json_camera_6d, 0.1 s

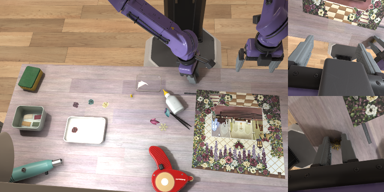R 197 -74 1103, 31 49 82, -37 85 -37, 24. L 360 -94 914, 9 43 90, -99 -3 12, 94. Camera 993, -10 -43 -90
{"right": {"position": [0.197, -0.074, 1.103], "rotation": [0.876, 0.184, -0.445, -0.366, 0.854, -0.369], "gripper": 0.024}, "left": {"position": [0.360, -0.094, 0.914], "rotation": [-0.082, 0.903, -0.422, -0.992, -0.034, 0.121], "gripper": 0.094}}

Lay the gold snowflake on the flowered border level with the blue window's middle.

{"right": {"position": [0.195, -0.081, 1.086], "rotation": [0.876, 0.185, -0.446, -0.368, 0.854, -0.369], "gripper": 0.023}, "left": {"position": [0.360, -0.094, 0.914], "rotation": [-0.082, 0.903, -0.422, -0.992, -0.034, 0.121], "gripper": 0.094}}
